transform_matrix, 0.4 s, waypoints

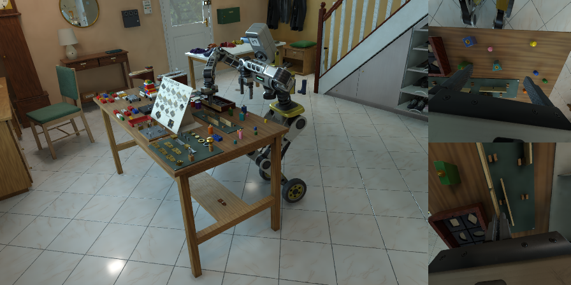R 471 -51 884, 0 0 -100, 98 19 0, 3. L 300 160 970, 0 0 -100, 0 100 0, 110. Base. Camera 1158 1874 1609, -30 -84 -45, -92 37 -8
right matrix: -0.191 0.982 0.003 0.471 0.982 0.191 0.002 -0.051 0.002 0.003 -1.000 0.884; gripper: 0.003
left matrix: -1.000 -0.001 0.000 0.300 -0.001 1.000 -0.002 0.160 0.000 -0.002 -1.000 0.970; gripper: 0.110
base: 0.000 0.000 0.000

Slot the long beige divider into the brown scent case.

right matrix: -0.191 0.982 -0.002 0.384 0.982 0.191 0.000 -0.163 0.001 -0.002 -1.000 0.885; gripper: 0.000
left matrix: -1.000 -0.001 0.000 0.300 -0.001 1.000 -0.001 0.160 0.000 -0.001 -1.000 0.970
